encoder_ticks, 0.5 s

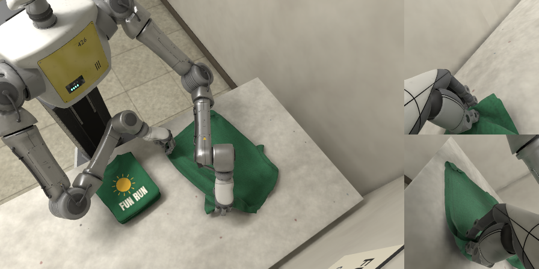R joints 43 25 -95 124 -8 -86 60, 417 50 39, 29 -15 -94, 68 73 10, 0, tips 20 56 130, 27 64 137, 5 58 134, -11 54 132. L joints 50 20 -52 76 47 -48 5, 740 -20 48, 8 -9 -99, -64 76 -12, 0, tips 19 -50 132, 26 -63 137, 7 -60 135, -11 -54 132. Torso joints 775. Base. Camera 817 -301 1165, -25 39 -89, 81 58 3
2539,2335,970,3459,1960,1075,2730,0,20,56,130,27,64,137,5,58,134,-11,54,132,2614,2276,1452,2910,2585,1502,2102,0,19,-50,132,26,-63,137,7,-60,135,-11,-54,132,775,0,0,2048

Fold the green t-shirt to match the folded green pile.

2516,2341,953,3453,1895,1061,2752,0,22,81,114,21,36,124,5,49,129,-11,54,132,2619,2242,1443,2882,2549,1489,2138,0,23,-83,113,20,-35,124,6,-48,129,-11,-54,132,775,0,0,2048
